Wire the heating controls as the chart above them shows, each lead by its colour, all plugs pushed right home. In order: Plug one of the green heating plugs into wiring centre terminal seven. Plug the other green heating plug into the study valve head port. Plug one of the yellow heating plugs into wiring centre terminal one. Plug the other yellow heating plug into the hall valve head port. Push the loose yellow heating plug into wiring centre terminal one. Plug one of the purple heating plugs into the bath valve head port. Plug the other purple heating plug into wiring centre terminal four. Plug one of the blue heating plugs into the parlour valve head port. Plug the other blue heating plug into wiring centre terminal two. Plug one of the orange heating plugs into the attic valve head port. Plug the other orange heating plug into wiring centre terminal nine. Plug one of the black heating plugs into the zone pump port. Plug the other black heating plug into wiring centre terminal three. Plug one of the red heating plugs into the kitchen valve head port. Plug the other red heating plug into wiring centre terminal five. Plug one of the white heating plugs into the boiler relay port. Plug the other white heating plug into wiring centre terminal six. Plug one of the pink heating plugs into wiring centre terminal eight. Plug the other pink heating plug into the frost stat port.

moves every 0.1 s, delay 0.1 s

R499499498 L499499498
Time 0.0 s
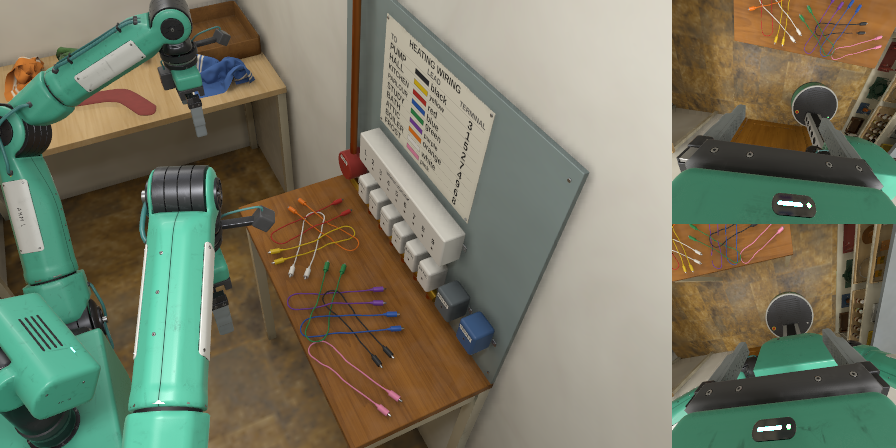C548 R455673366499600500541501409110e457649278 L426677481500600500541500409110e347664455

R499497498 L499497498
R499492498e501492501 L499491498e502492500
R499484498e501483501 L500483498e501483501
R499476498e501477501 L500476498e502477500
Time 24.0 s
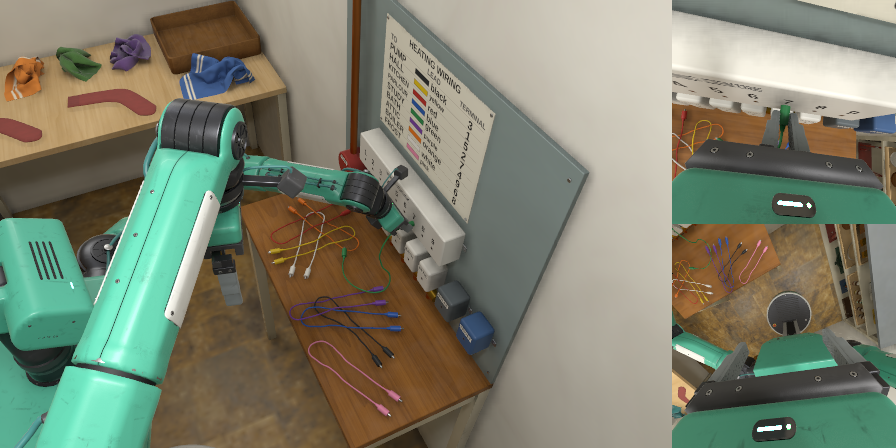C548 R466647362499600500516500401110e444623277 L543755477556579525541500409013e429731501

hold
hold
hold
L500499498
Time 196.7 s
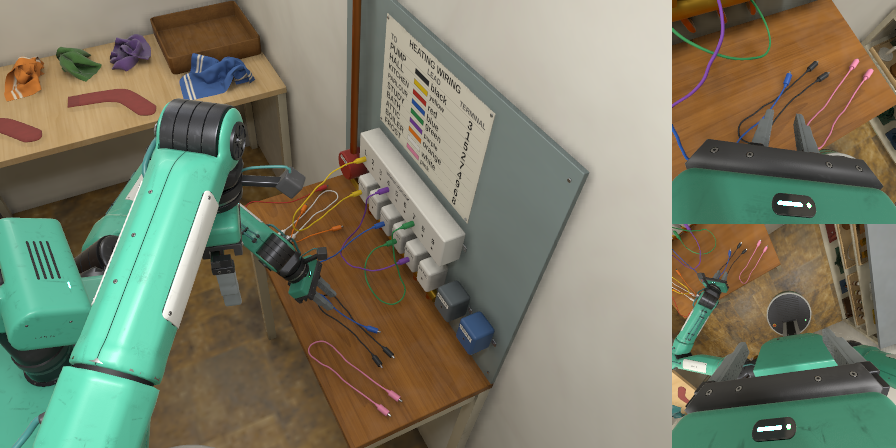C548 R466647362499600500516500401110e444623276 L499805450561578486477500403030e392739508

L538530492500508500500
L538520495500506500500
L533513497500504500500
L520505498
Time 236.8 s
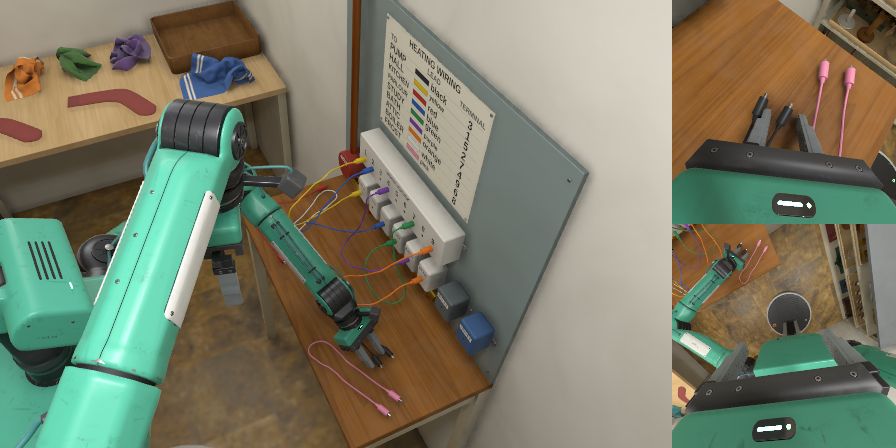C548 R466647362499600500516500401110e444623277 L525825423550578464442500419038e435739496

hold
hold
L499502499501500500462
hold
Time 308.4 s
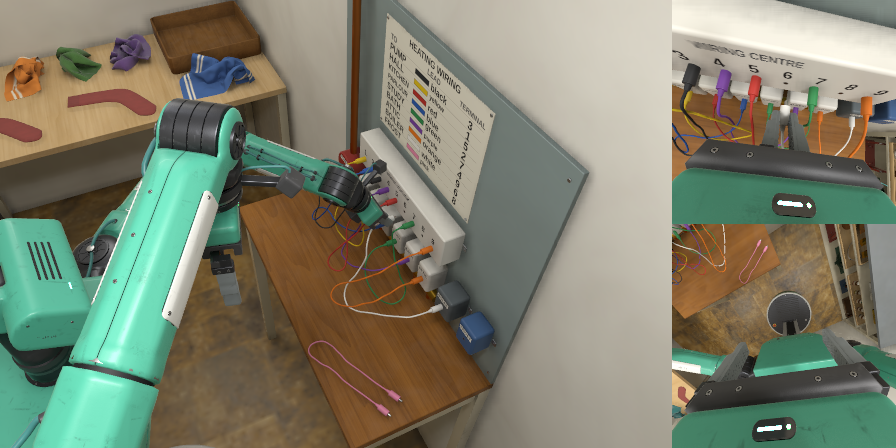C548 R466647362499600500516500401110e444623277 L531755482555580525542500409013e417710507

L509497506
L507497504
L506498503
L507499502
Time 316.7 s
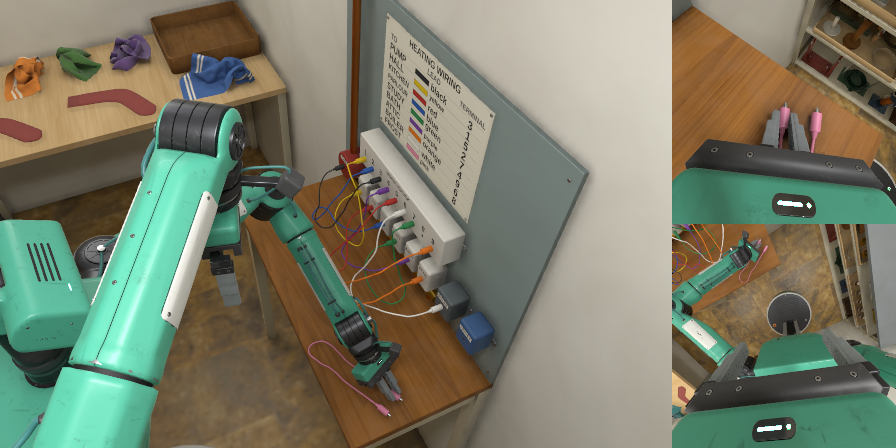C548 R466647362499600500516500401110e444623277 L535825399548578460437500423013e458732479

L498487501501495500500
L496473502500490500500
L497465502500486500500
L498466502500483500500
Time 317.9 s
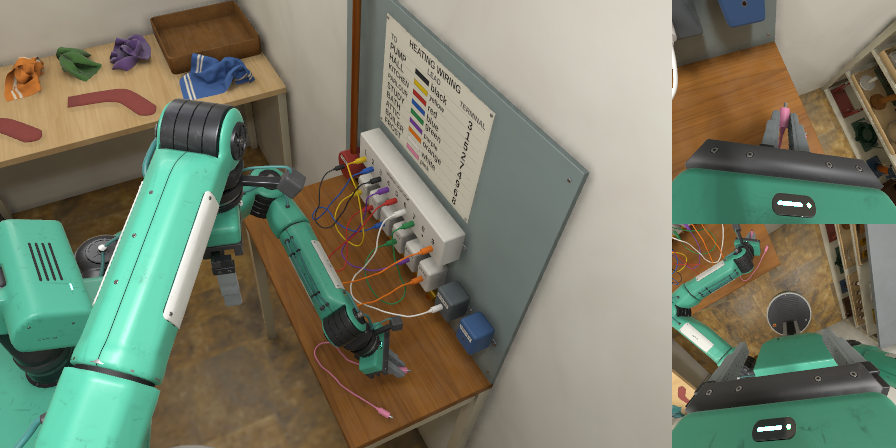C548 R466647362499600500516500401110e444623277 L538796402562578497496499400013e457731480

L515487504500481500500e516497483
L518490505500481500500
L520492505500482499500
L522493505501482499500
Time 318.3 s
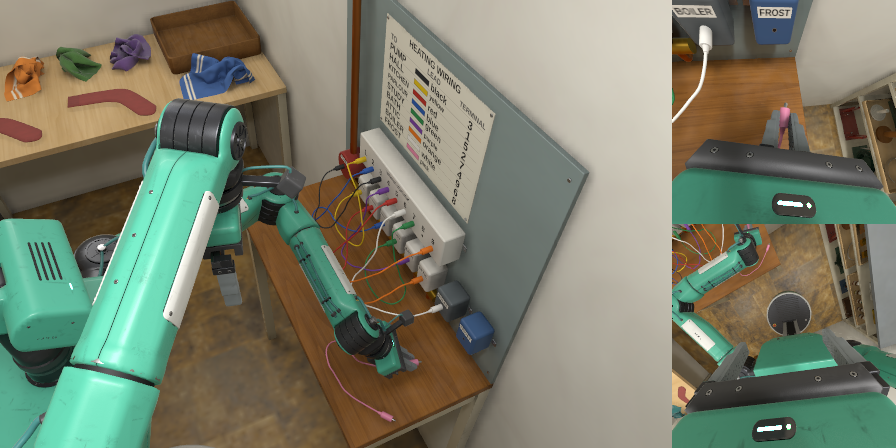C548 R466647362499600500516500401110e444623277 L545792404560579513523499403013e464730473

L527495508501484500500
L531496511500488500500e514499481
L533498514500492500500e511499484
L529498513500496499500e508499488
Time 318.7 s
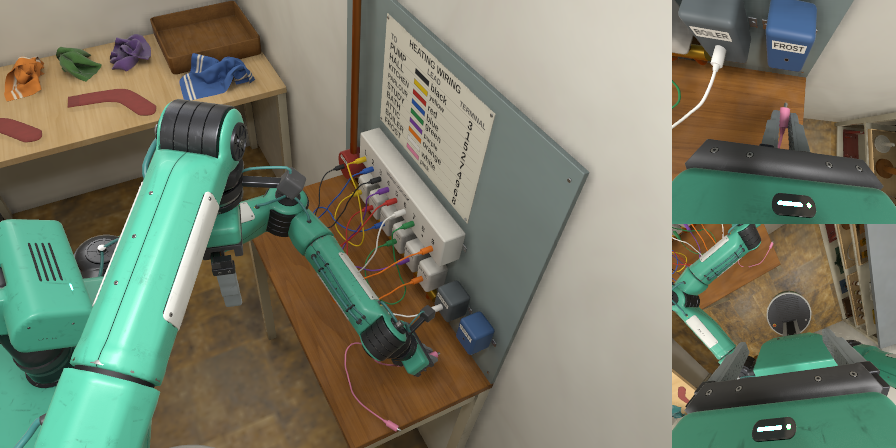C548 R466647361499600500516500401110e444623277 L558791409556579525540500409013e469730466

L517499508
hold
L499499499500500500500
hold
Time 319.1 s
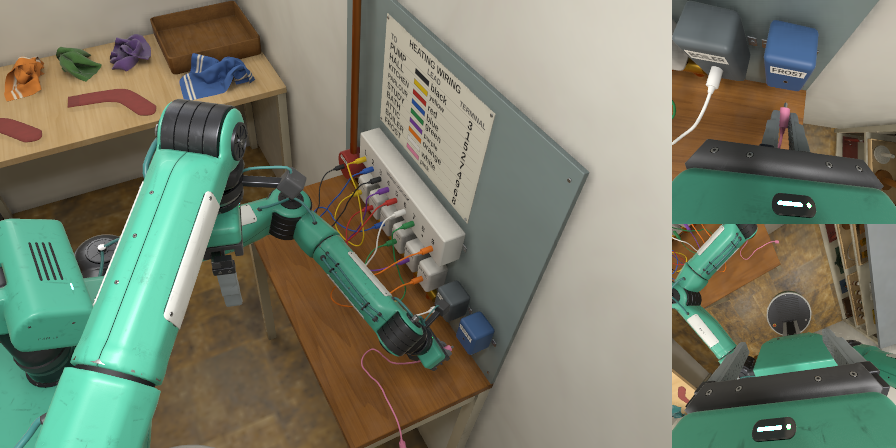C548 R466647362499600500516500401110e444623277 L563791411557578525541499409013e470730464

hold
hold
hold
hold
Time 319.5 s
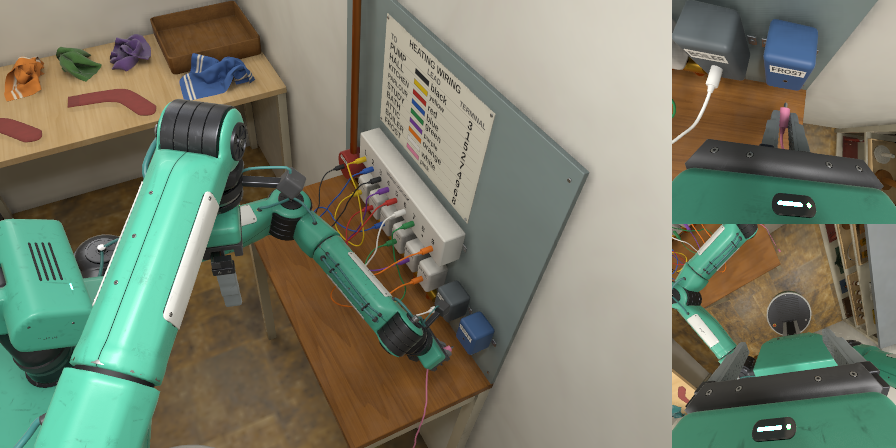C548 R466647362499600500516501401110e444623277 L563791411556579525542499409013e470730464

hold
hold
hold
hold
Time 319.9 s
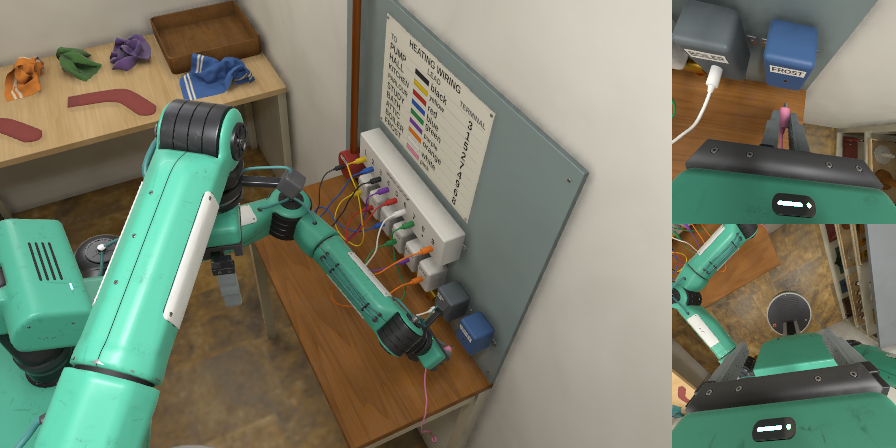C548 R466647362499600500516501401110e444623277 L563791411556579525542499409013e470730464

hold
hold
hold
hold
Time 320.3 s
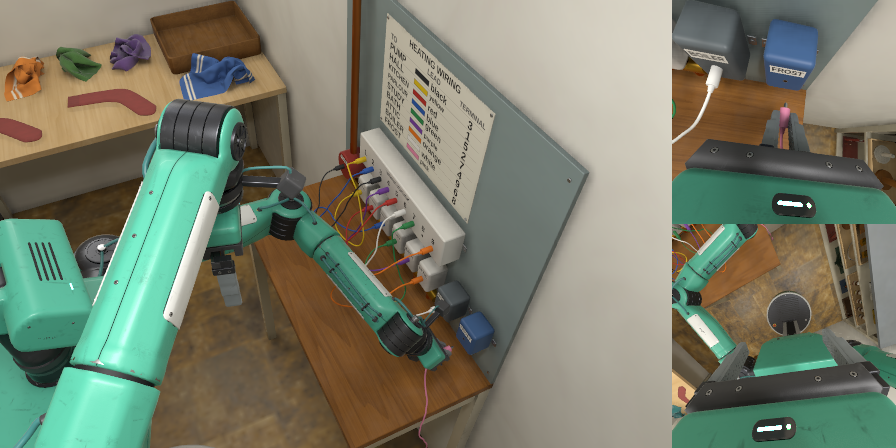C548 R466647362499600500516500401110e444623277 L563791411556579525542499409013e470730464

hold
hold
hold
hold
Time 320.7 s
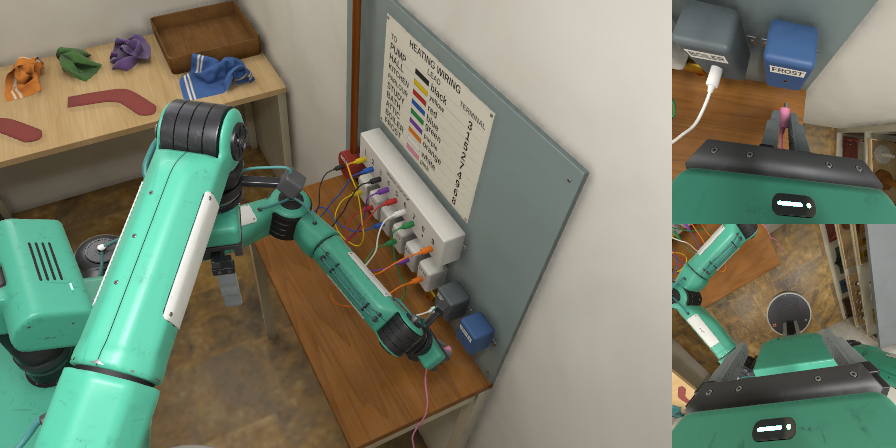C548 R466647362499600500516500401110e444623277 L563791411556579525542499409013e470730464

hold
hold
hold
hold
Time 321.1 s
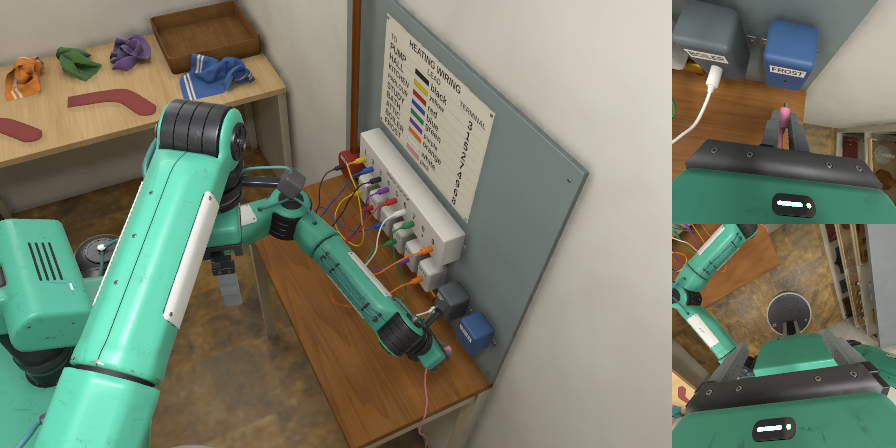C548 R466647362499600500516500401110e444623277 L563791411556579525542499409013e470730464

hold
hold
hold
hold
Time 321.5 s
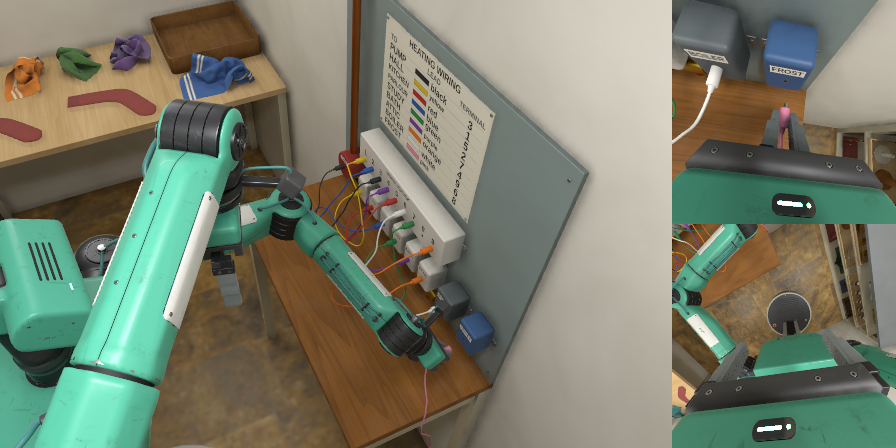C548 R466647362499600500516500401110e444623277 L563791411556579525542499409013e470730464

hold
hold
hold
hold
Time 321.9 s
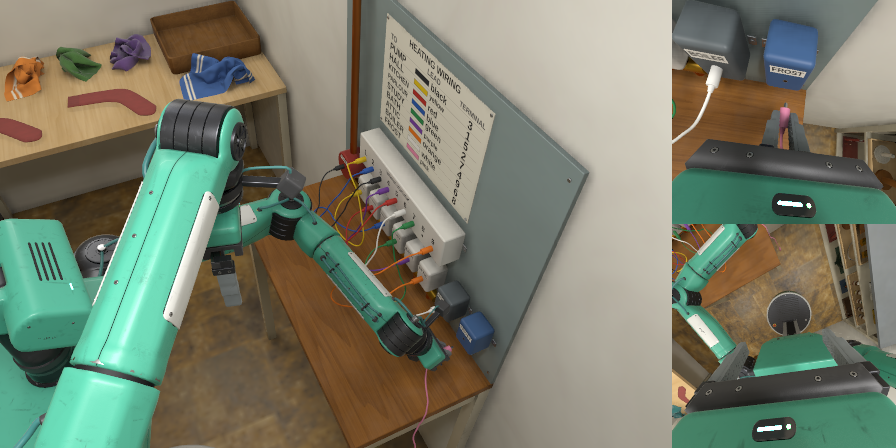C548 R466647362499600500516500401110e444623277 L563791411556579525542499409013e470730464

hold
hold
hold
hold
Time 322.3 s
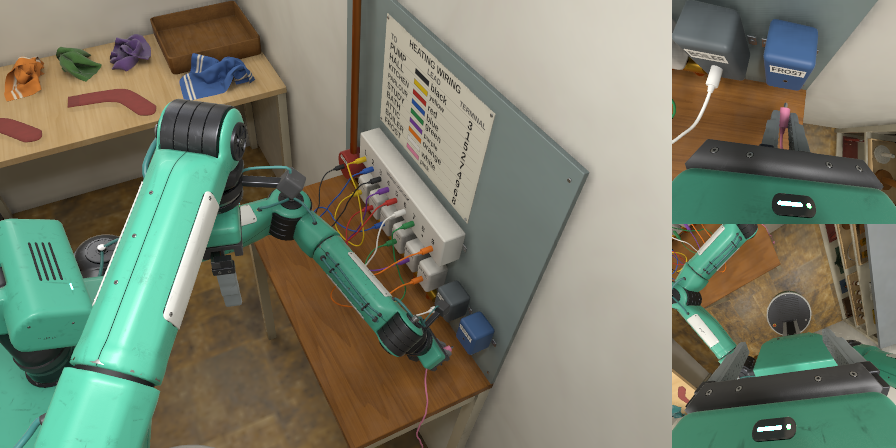C548 R466647362499600500516500401110e444623277 L563791411556579525542499409013e470730464

hold
hold
hold
hold
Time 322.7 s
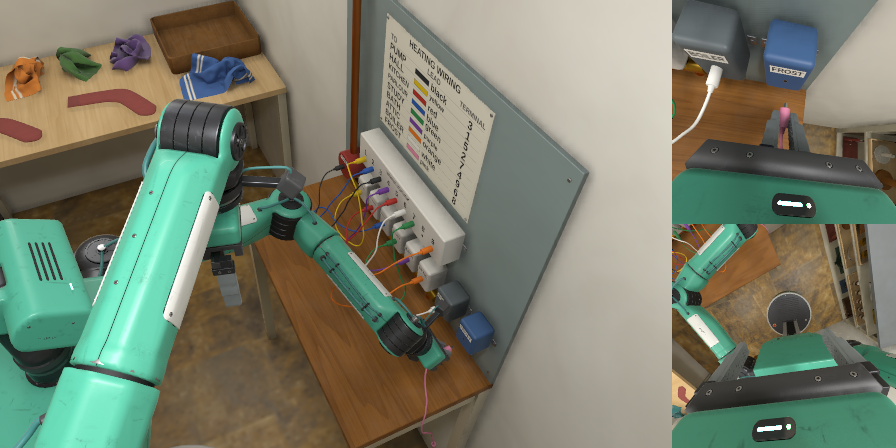C548 R466647362499600500516500401110e444623277 L563791411556579525542499409013e470730464

hold
L497496499
L488487495
L477476491
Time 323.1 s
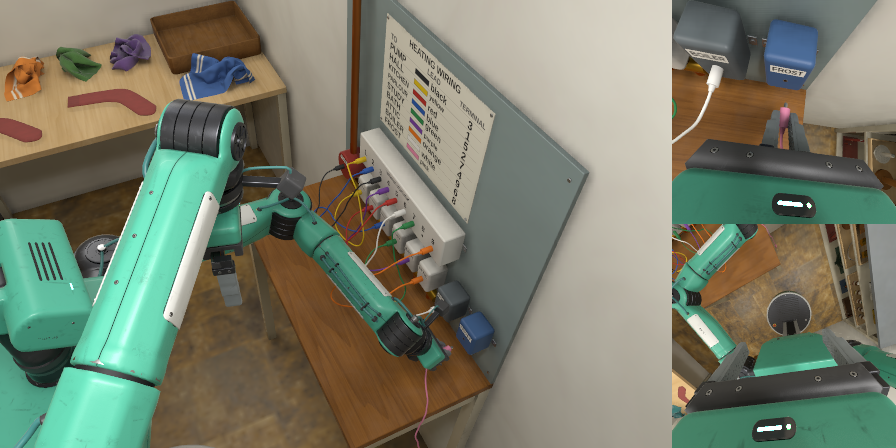C548 R466647362499600500516501401110e444623277 L561789410557579525541499409013e470729465

L468466489
L465461488e496480510
L466458489500498501500
L469458492500497501500
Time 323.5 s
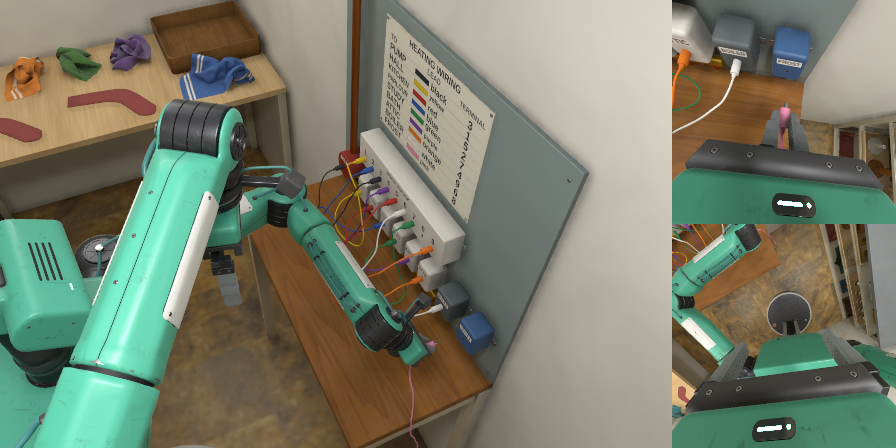C548 R466647362499600500516500401110e444623277 L549776406557578525541499409013e468724469

L473457496500496501500
L476455499500496500500e498478504
L478454501500495500500e498475502
L479454501500495500500
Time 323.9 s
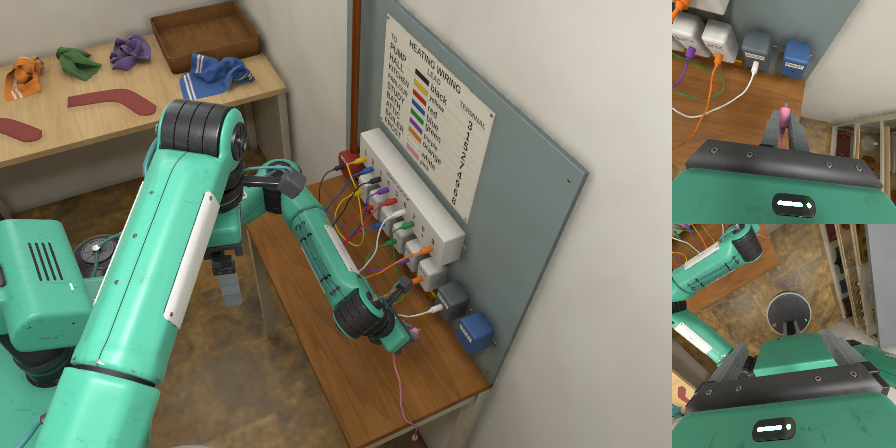C548 R466647362499600500516501401110e444623277 L539759405555579528546499411013e467716471

L479455501501495501500
L479454502501495500500
L478456505500494500500e495475503
L476460509500494500500e489463506
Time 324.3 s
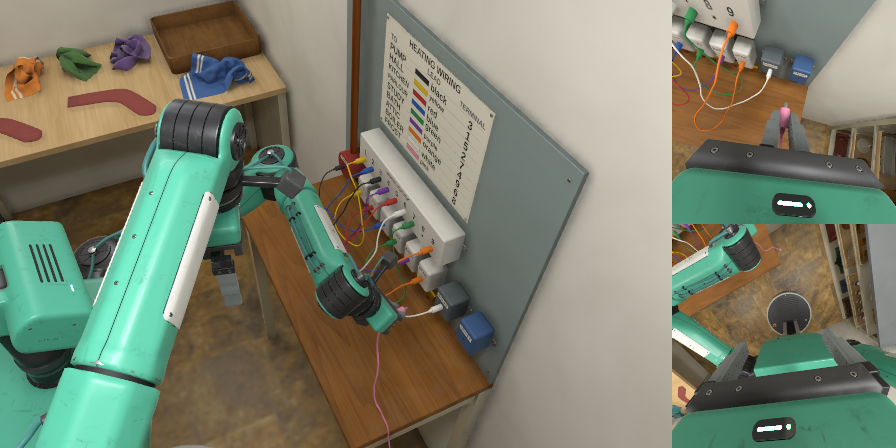C548 R466647362499600500516500401110e444624277 L530740405553579532552499415013e465707472

L475465517500493500500e481455511
L473473523500493501500e475458515
L473480529500493501500e471469520
L473486532500494500500e471484522
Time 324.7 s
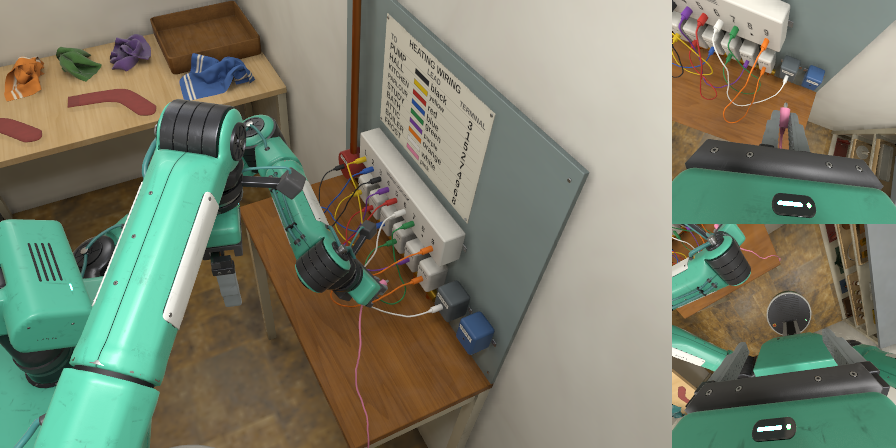C548 R466647361499600500516501401110e444623277 L518726415549579537561499421013e455687479

L474491534500494500500e471493523
L475493535500493500500e468489522
L475493535500493501500e467492522
L474492534500494501500e467499522
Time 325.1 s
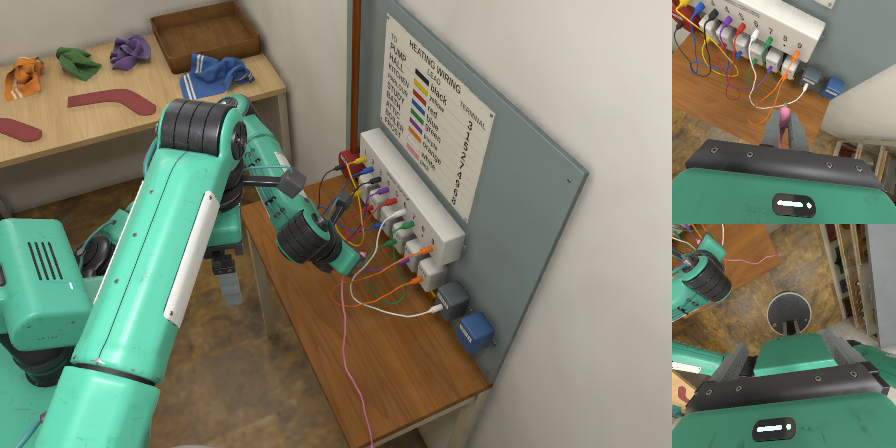C548 R466647362499600500516500401110e444623277 L510724428546579541567499426013e445684487

L474492534500494500500
L475492534501493500500
L477493532501494500500
L480494527500495500500
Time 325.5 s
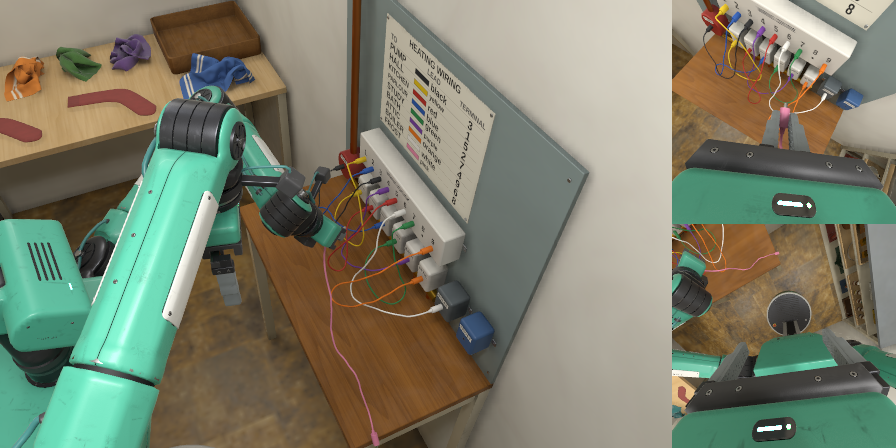C548 R466647362499600500516500401110e444623277 L499721443542579545574499432013e431685496

L487496515
hold
L499499498501499501500
hold
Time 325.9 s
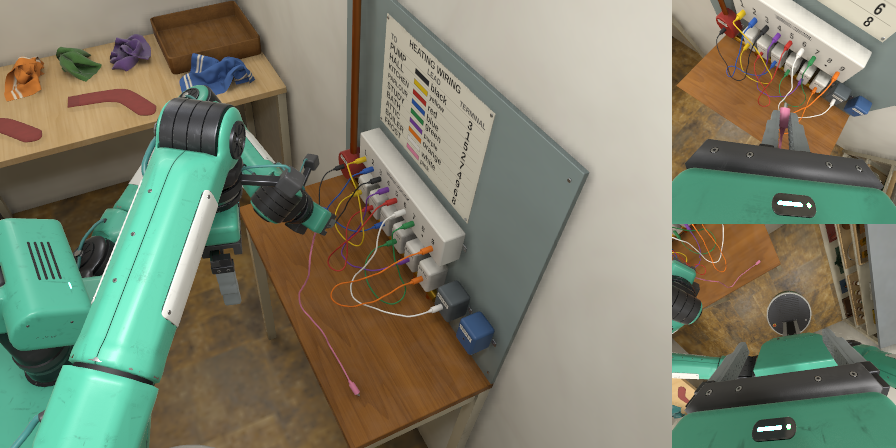C548 R466647362499600500516500401110e444623277 L495720449541579546576499435013e423688500

hold
hold
hold
hold
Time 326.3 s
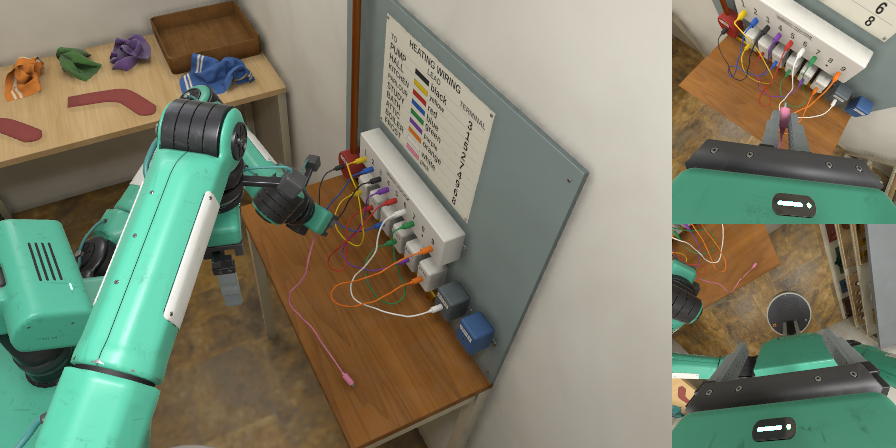C548 R466647362499600500516500401110e444623277 L495720449540579547576500435013e424688500

hold
hold
hold
hold
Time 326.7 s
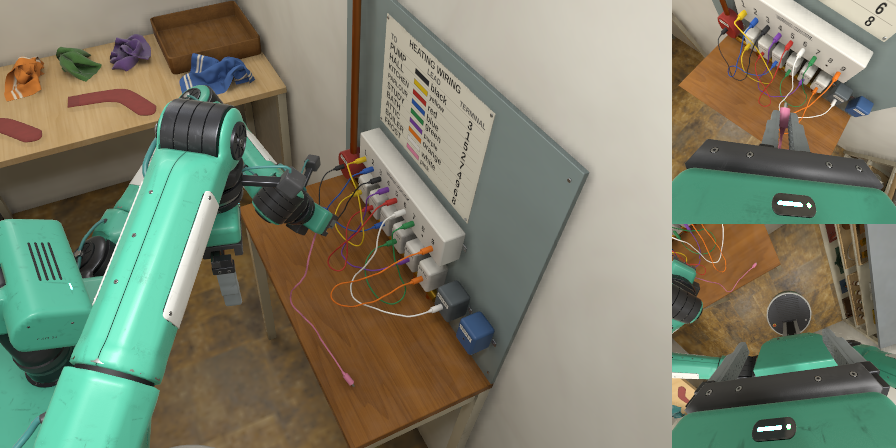C548 R466647362499600500516500401110e444623277 L495720449540579547576500435013e424688500

hold
L512508492500501499500
L525517485500502499500e523499489
L535525480501503500500
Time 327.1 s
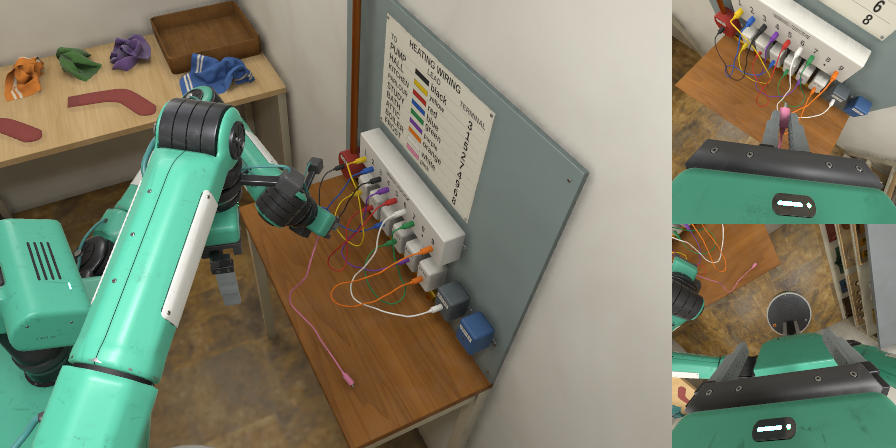C548 R466647362499600500516500401110e444623277 L500724446541579546575499434013e428688498

L538528480501504500500
L537531486500506499500
L535533495499508499500
L531534506500509499500e506518502
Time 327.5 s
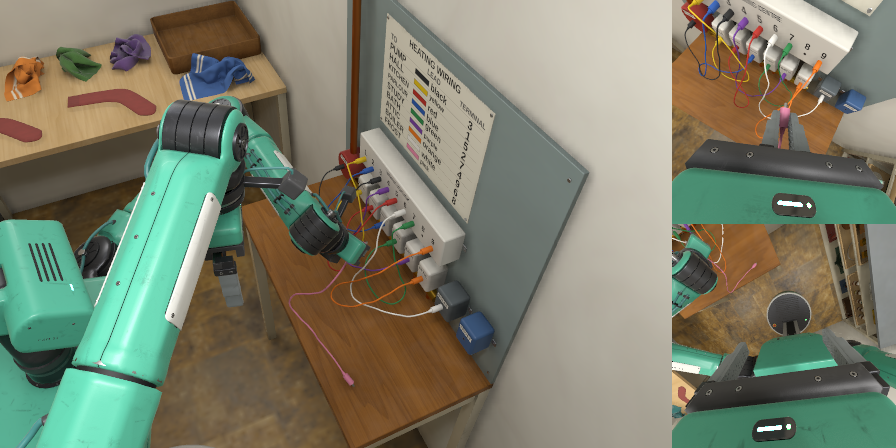C548 R466647361499600500516501401110e444623277 L516737441544579543570500429013e439692493

L527533515500511499500e497517506
L524530522500512499500e489517511
L523526526500514499500e485519513
L522520529500514499500e482514513
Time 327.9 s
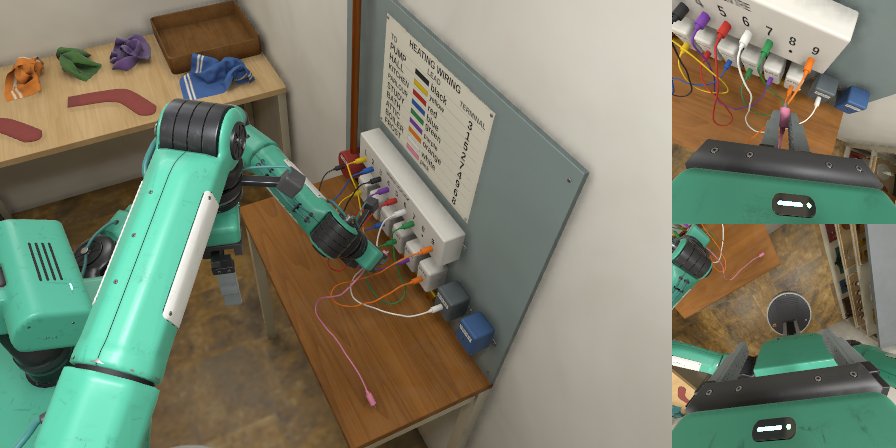C548 R466647362499600500516500401110e444623277 L526749448550578537560500420013e438697495

L523516530500514500500
L525509527500512500500
L524504520500509500500
L516501512500505499500
